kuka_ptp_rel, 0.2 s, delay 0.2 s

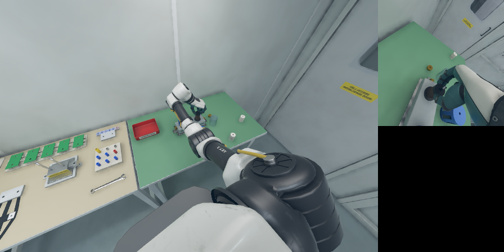R joints 42 10 54 -29 -102 96, 525 -434 115, -1 0 -100, -31 -95 0, 24, tips 16 29 123, 23 68 125, 6 69 125, -10 40 62, -21 39 56. Torso joints 453. Base. Head -34 50. Camera 57 -48 701, 53 -36 -77, -56 -83 0

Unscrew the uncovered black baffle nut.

PTP_REL {A1 -7.10, A2 4.44, A3 11.30, A4 11.71, A5 8.65, A6 -21.04}
GRIP(8.3)
SET_thumb({thumb_x -4.7, thumb_y -12.0, thumb_z 8.5})
SET_index({index_x 0.8, index_y 7.1, index_z 3.5})
SET_middle({middle_x 0.6, middle_y 5.6, middle_z 4.1})
SET_ring({ring_x 0.0, ring_y -0.1, ring_z -1.0})
SET_little({little_x -0.3, little_y 1.0, little_z -1.4})
